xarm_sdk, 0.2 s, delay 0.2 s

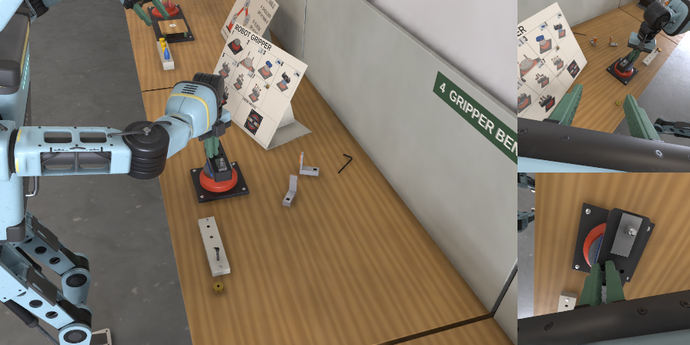R 541 -3 120, 0 1 -100, 88 47 0, 8. L 467 393 369, 44 -69 -57, -84 -54 0, 60. Base. Camera 346 -1103 938, 23 75 -63, 96 -29 1
right.set_servo_cartesian([540.9, -3.0, 119.5, 180.0, -0.4, 117.8])
right.set_gripper_position(59)
left.set_servo_cartesian([466.5, 393.3, 369.5, -180.0, -55.1, -57.6])
left.set_gripper_position(460)
base.move(0.0, 0.0, 0.0)

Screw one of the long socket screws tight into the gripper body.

right.set_servo_cartesian([540.8, -4.2, 119.6, 180.2, -0.1, 66.6])
right.set_gripper_position(2)
left.set_servo_cartesian([466.4, 393.1, 369.7, -180.1, -55.1, -57.5])
